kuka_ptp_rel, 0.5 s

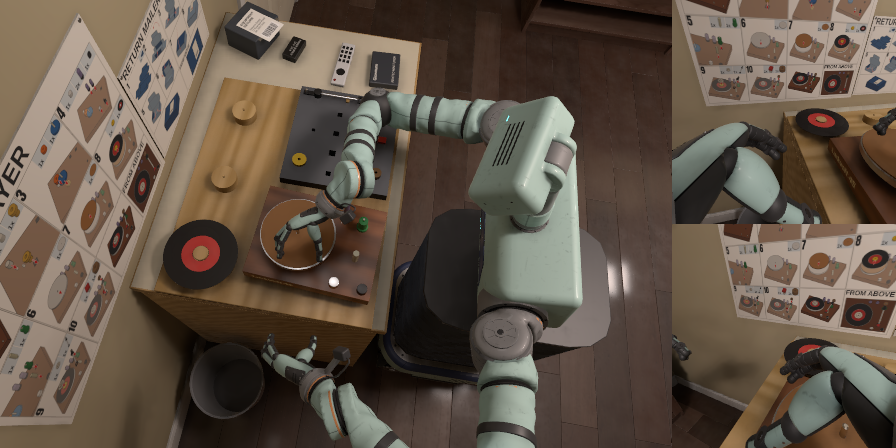R joints 79 34 -48 115 68 -86 128, 508 93 151, -5 71 -71, 100 3 -5, 71, tips 13 -3 105, 20 81 106, 5 80 105. L joints 84 113 -77 129 104 -22 67, 490 270 152, 9 -70 -71, -99 -16 3, 70, tips 13 2 105, 18 -81 105, 4 -81 105. Torso joints 147. Base. Camera 421 405 1095, 2 -39 -92, -99 -16 4

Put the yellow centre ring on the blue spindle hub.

R: PTP_REL {A1 0.26, A2 10.62, A3 2.21, A4 1.05, A5 10.96, A6 1.84, A7 -16.78}
R: GRIP(46.3)
R: SET_thumb({thumb_x -0.4, thumb_y 13.7, thumb_z -0.8})
R: SET_index({index_x -0.1, index_y -10.2, index_z -0.9})
R: SET_middle({middle_x -0.3, middle_y -11.9, middle_z -0.3})
L: PTP_REL {A1 1.70, A2 -12.13, A3 2.85, A4 -11.34, A5 1.85, A6 -6.17, A7 1.17}
L: GRIP(69.9)
